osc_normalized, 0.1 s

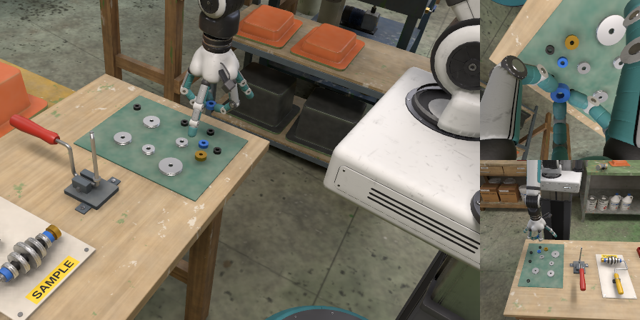R 513 7 121, 0 -1 -100, 100 -3 0, 19, tips 0 -17 132, 100 -32 139, 11 14 132, -10 14 132, -101 -33 139. Base. Camera 27 708 709, 37 -66 -65, -81 -57 12

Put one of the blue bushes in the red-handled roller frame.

[0.032, 0.119, 0.073, 0.003, 0.000, 0.006, 0.94, 0.000, 0.000, 0.000, -0.014, 0.004, 0.007, 0.000, 0.000, 0.000, 0.000, 0.000, 0.000, 0.008, 0.001, 0.004, 0.000, 0.000, 0.000]
